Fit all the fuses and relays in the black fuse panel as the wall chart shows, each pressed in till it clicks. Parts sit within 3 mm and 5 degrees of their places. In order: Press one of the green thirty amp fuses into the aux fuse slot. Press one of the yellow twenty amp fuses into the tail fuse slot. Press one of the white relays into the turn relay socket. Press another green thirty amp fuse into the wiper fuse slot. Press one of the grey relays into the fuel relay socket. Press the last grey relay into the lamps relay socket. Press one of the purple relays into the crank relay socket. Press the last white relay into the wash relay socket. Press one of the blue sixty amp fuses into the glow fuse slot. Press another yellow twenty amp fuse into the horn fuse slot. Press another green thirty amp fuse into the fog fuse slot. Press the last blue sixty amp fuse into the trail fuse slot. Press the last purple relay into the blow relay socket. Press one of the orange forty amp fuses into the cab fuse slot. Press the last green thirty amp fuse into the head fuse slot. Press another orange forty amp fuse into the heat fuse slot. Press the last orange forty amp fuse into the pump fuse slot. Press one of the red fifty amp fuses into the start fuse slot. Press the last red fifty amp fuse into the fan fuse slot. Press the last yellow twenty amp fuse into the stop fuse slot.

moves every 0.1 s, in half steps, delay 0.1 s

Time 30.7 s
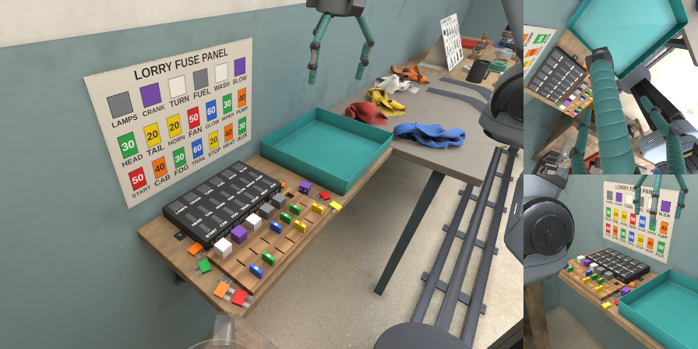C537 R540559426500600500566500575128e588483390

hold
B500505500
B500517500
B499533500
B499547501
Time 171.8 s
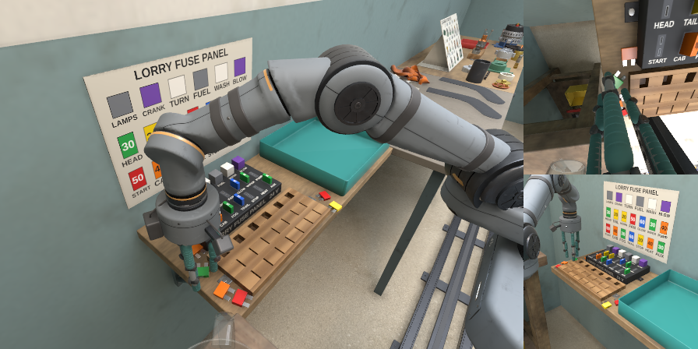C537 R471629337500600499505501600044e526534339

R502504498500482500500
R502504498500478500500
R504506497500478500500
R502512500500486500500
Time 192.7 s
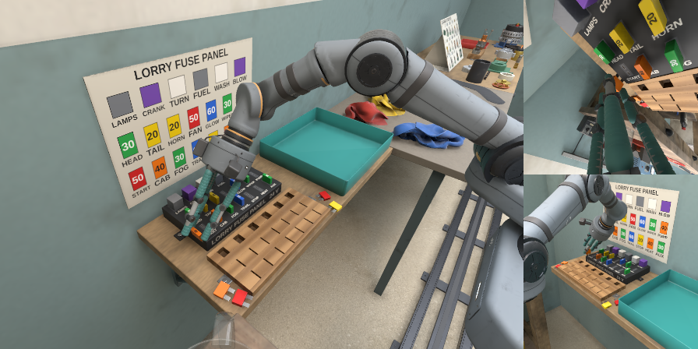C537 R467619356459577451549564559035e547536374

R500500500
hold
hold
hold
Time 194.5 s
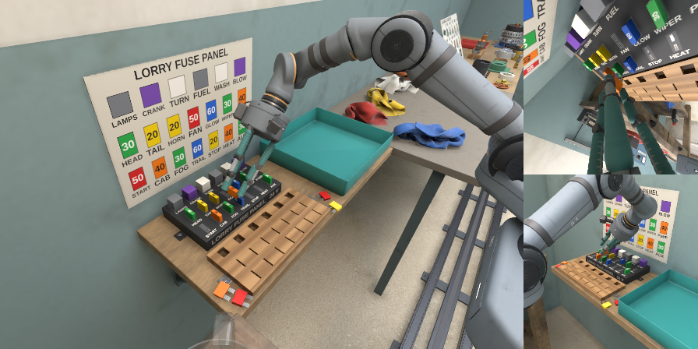C537 R486610383457575449547567558034e563531390

R553508575e533526546
R540522555498500500500
R525530535
R510530517500500502500
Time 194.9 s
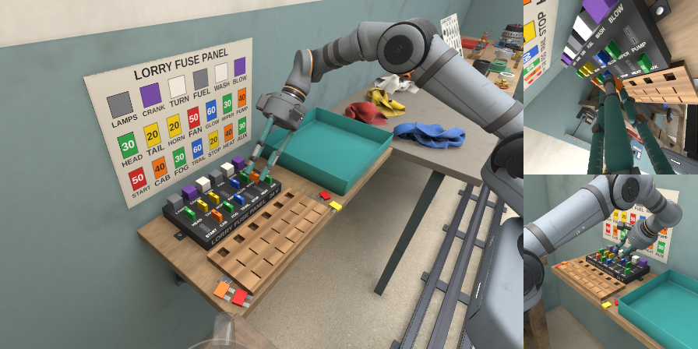C537 R498612398456573448547568556034e570535399

R501522506
R500512500
hold
hold
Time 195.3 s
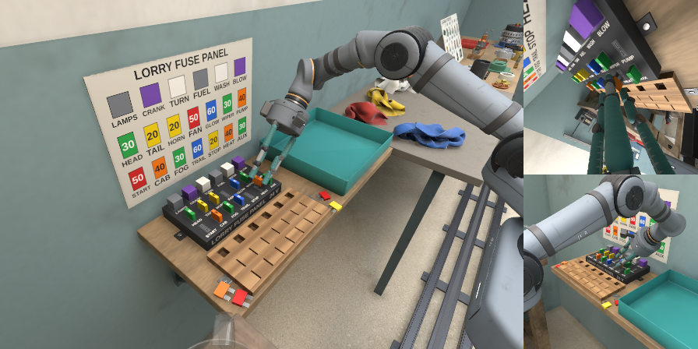C537 R500617400456573448546569556034e571538401

hold
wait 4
R500504500
R502508500
R502510500
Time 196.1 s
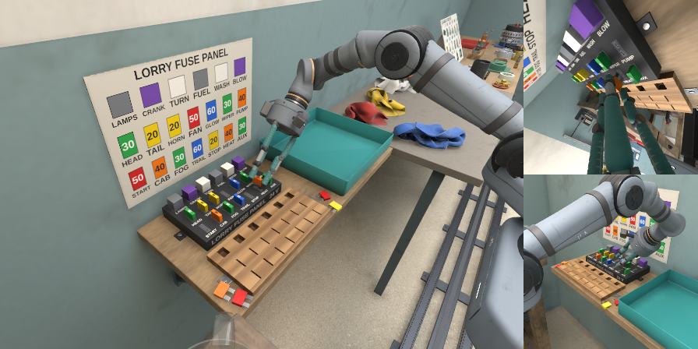C537 R500617400456573448546569556034e570539402

R500510502
R500516500
R500522500
hold
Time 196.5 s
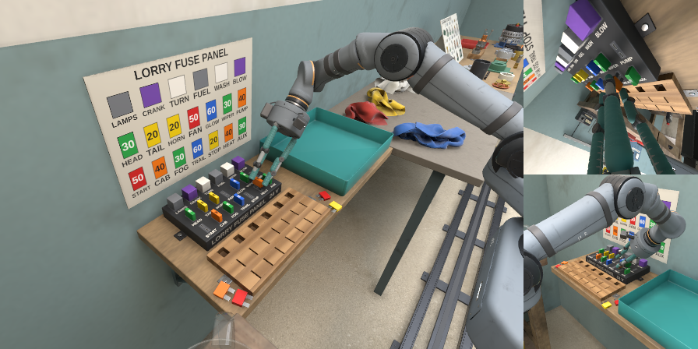C537 R500618400455572447546569555034e570540402

R500524500
hold
hold
hold
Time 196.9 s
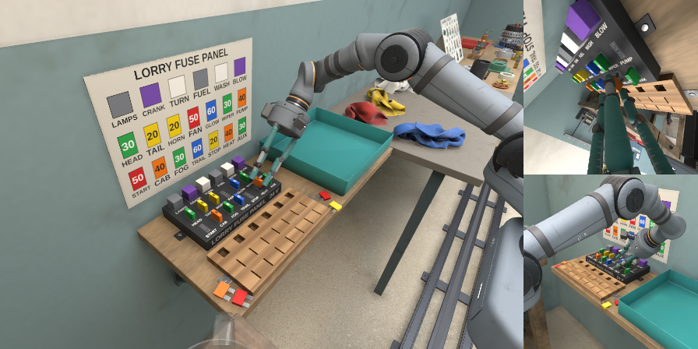C537 R500618401455572447546570555034e570540402

hold
R500508500
R500494500
R500490500
R500490500
R500498500
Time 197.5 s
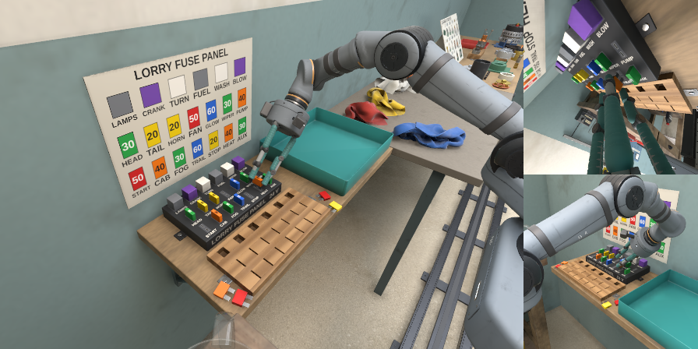C537 R500617400456573448546569556034e571538401

R500504500
hold
R500502500
hold
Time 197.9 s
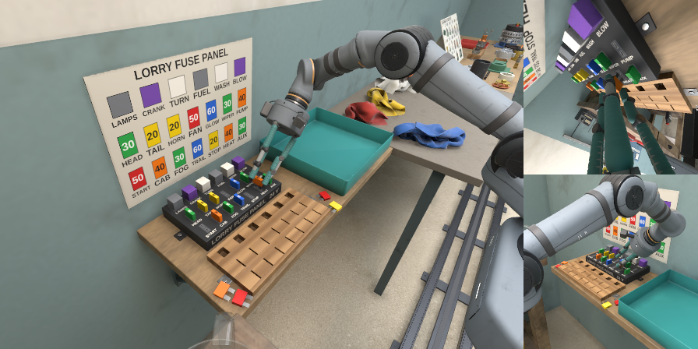C537 R500617400456573448546569556034e571538402

hold
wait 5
R500502500
R502506502
R500508502
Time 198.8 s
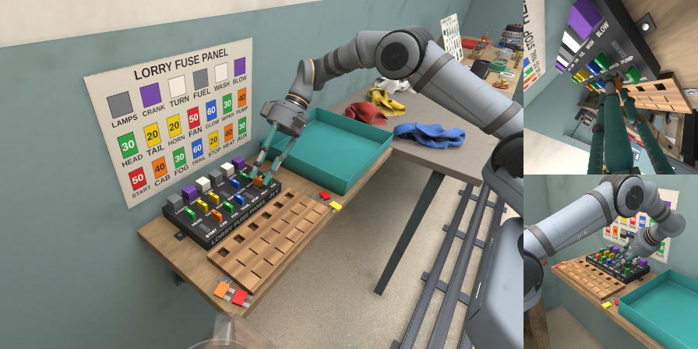C537 R500617400456573448546569556034e570538402

R500510502
R500514500
R500518500
R498516500
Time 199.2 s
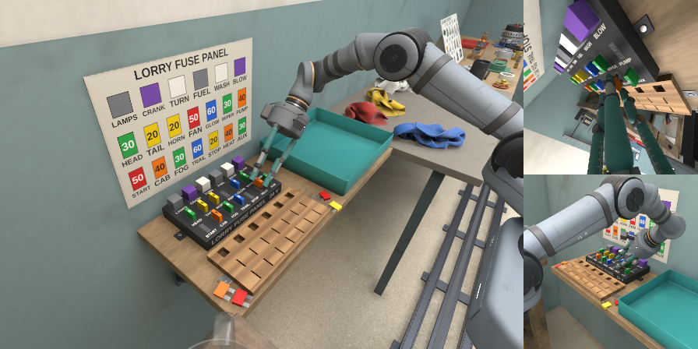C537 R500619401455572447546569556034e570540402

hold
hold
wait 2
R498516500
R496522499
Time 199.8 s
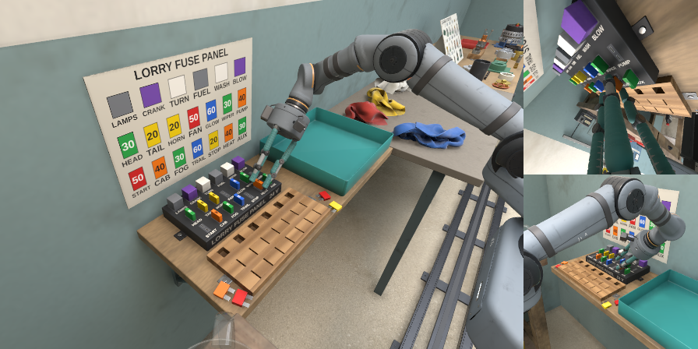C537 R500620401455572447546569556034e570540402

R495526497
R493528495
R493528495
hold
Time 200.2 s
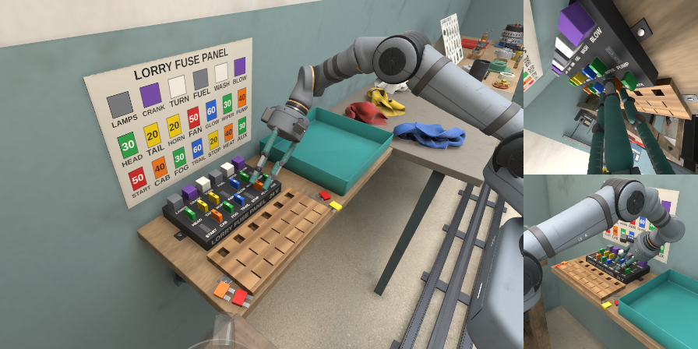C537 R500621401455572447546569555034e570541403

R495522497
R496514499
R498506500
R498500500
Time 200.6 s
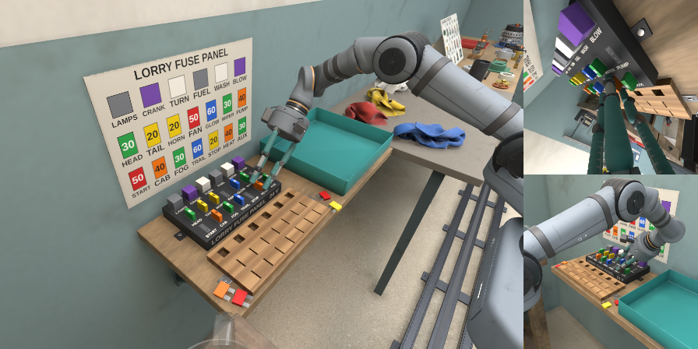C537 R500621401455572447546569555034e570541403

R498498500
hold
hold
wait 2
R500500502500500500510
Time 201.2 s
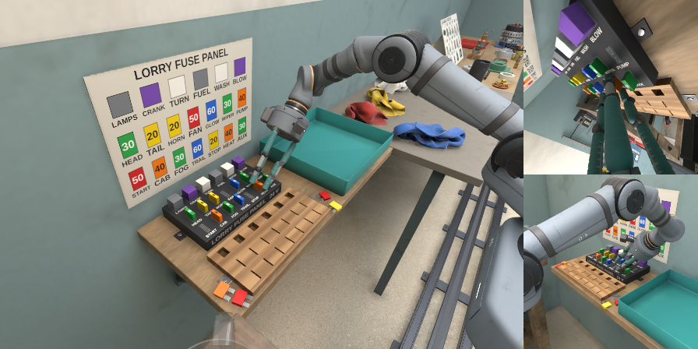C537 R500621401456573448546569556034e570540402

R500500502500500500508
hold
hold
hold
